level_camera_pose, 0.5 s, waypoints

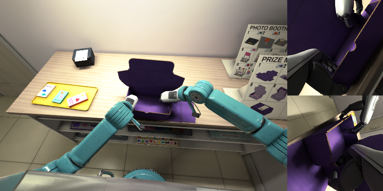R 128 535 353, 12 89 44, -99 6 14, 0, tips 17 36 107, 20 50 108, 6 45 61. L -66 525 293, -18 97 15, -29 10 -95, 44, tips 15 -17 124, 21 -74 125, 4 -79 125. Base. Head 5 54. Camera 563, 0 81 58, 100 0 0
R532634338512589544401506514000t500500500i500500500m500500500 L484631323482597515471510405044t500500500i500500500m500500500 B500500500 E500500

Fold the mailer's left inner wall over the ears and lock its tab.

R532637338512590543401507514000t504524485i504482484m500499502 L482632325482597515469508405068t500512500i500487500m499490501
